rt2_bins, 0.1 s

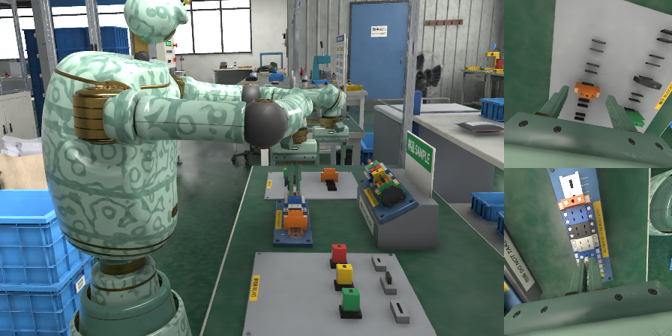R 473 30 85, 0 0 -100, -100 1 0, 6. L 597 338 67, 0 0 -100, -100 1 0, 70. Base. Camera 445 -1066 427, -7 96 -26, 100 7 -3

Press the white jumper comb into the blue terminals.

0 128 128 125 128 128 128 254 128 128 128 128 128 128 93 128 128 128
